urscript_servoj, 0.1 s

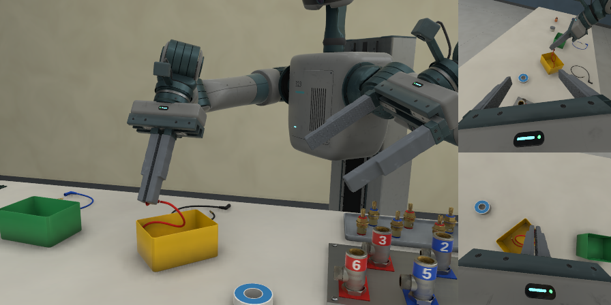R joints 84 -17 -68 60 -122 80 25, 684 317 112, 36 36 -86, 73 -68 2, 4. L joints -33 65 68 128 -85 72 12, 461 508 197, 76 -31 -57, -24 -95 21, 128. Torso joints 611. Camera 832 947 318, -42 -89 -20, -91 42 1
servoj([1.4650, -0.3045, -1.1880, 1.0536, -2.1290, 1.4011, 0.4422]) # right
rq_move(247) # right
servoj([-0.5841, 1.1374, 1.1822, 2.2394, -1.4827, 1.2485, 0.2020]) # left
rq_move(0) # left
set_torso([0.611])

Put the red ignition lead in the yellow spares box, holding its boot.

servoj([1.4312, -0.3285, -1.2149, 1.0386, -2.1631, 1.4090, 0.5544]) # right
rq_move(255) # right
